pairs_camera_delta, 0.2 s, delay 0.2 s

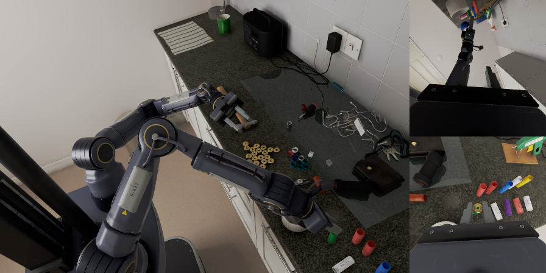R 349 241 758, 78 50 38, 11 50 -86, 21. L 123 -41 895, 49 54 -69, 65 -75 -12, 36. Camera 844, -17 -68 -72

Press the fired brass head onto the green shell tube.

R: position x=+2 y=+4 z=+5 rotation rx=-0.3 ry=+0.2 rz=+0.0 grip=-21 | L: position x=+0 y=+0 z=+0 rotation rx=+0.1 ry=+0.0 rz=+0.0
